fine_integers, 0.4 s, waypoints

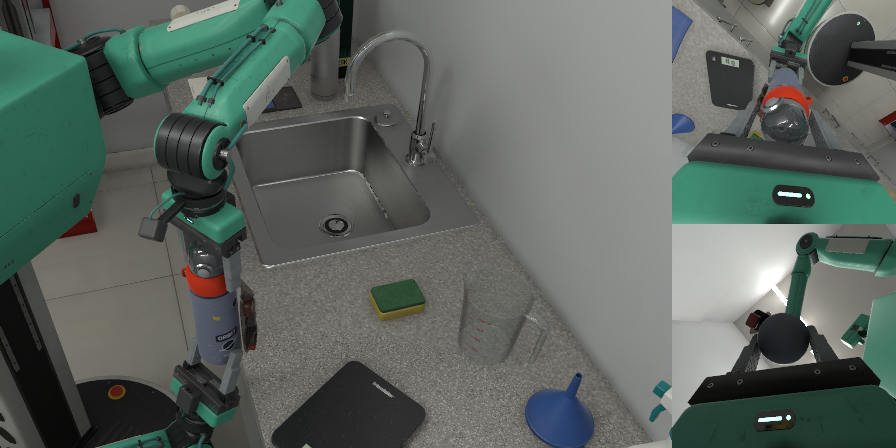R 473 -2 1059, 10 40 91, -97 26 -1, 67. L 474 2 1227, 2 1 -100, -98 22 -1, 76. Camera 912 -531 1911, -32 68 -66, 89 45 4
47342,-176,105913,-2871,3591,12835,6656,47404,198,122686,-19533,24326,4,7638

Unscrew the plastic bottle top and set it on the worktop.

47336,-174,105997,-2914,3562,12909,5687,47427,133,122673,-19688,24340,37,5816
